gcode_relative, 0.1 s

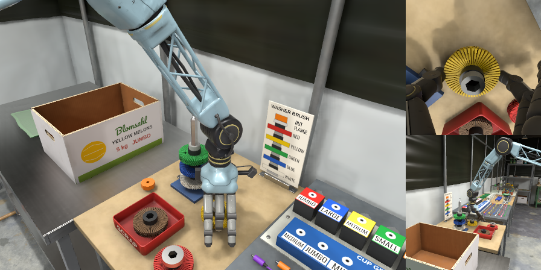R 789 96 38, -1 -2 -100, -50 -87 2, 90, tips 0 -60 176, 30 114 166, 0 53 178, -30 114 165. Camera 441 -408 664, 44 74 -51, 86 -51 0

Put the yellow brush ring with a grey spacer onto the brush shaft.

G91 G1 X-0.1 Y1.8 Z25.0 A0.1 B-0.1 C0.5 S75.3
M100 (index) 0.0 -2.8 1.0
M100 (ring) 0.0 -2.3 1.7
